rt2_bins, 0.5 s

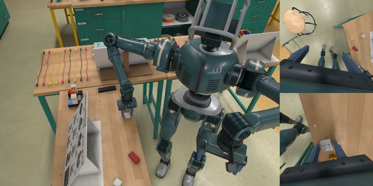R 207 -368 21, 0 -2 -100, 66 -75 1, 46. L 530 160 371, 0 0 -100, 0 -100 0, 110. Base. Camera 969 69 1044, -66 -30 -69, -43 90 1

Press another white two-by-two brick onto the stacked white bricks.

0 128 128 127 128 128 128 242 128 128 128 128 128 128 0 128 128 128
